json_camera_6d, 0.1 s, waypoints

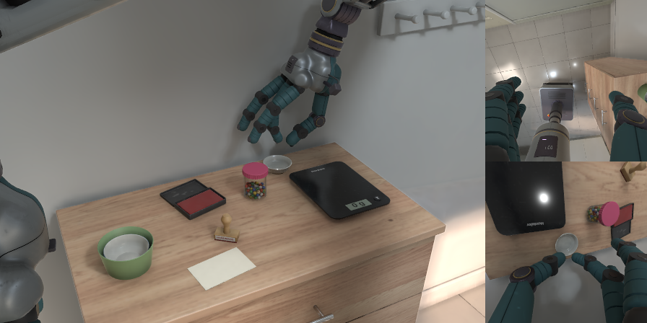R 120 -70 1345, -33 87 36, -87 -14 -47, 13, tips 0 -16 232, 37 116 235, 0 26 235, -37 116 235. L -223 220 503, 1 86 50, -26 -48 84, 202, tips 0 120 232, 37 -117 234, 0 -117 234, -37 -117 234. Camera 713, -1 -86 -50
{"right": {"position": [0.120, -0.070, 1.345], "rotation": [0.361, 0.471, -0.805, -0.871, -0.138, -0.471], "gripper": 0.013, "thumb": [0.000, -0.016, 0.232], "index": [0.037, 0.116, 0.235], "middle": [0.000, 0.026, 0.235], "ring": [-0.037, 0.116, 0.235]}, "left": {"position": [-0.223, 0.220, 0.503], "rotation": [-0.967, 0.137, -0.216, -0.256, -0.483, 0.837], "gripper": 0.202, "thumb": [0.000, 0.120, 0.232], "index": [0.037, -0.117, 0.234], "middle": [0.000, -0.117, 0.234], "ring": [-0.037, -0.117, 0.234]}}

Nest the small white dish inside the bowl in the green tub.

{"right": {"position": [0.140, -0.053, 1.355], "rotation": [0.374, 0.471, -0.799, -0.868, -0.126, -0.480], "gripper": 0.012, "thumb": [0.000, -0.015, 0.232], "index": [0.037, 0.116, 0.235], "middle": [0.000, 0.026, 0.235], "ring": [-0.037, 0.116, 0.235]}, "left": {"position": [-0.223, 0.220, 0.503], "rotation": [-0.966, 0.136, -0.218, -0.257, -0.484, 0.837], "gripper": 0.202, "thumb": [0.000, 0.120, 0.232], "index": [0.037, -0.117, 0.234], "middle": [0.000, -0.117, 0.234], "ring": [-0.037, -0.117, 0.234]}}
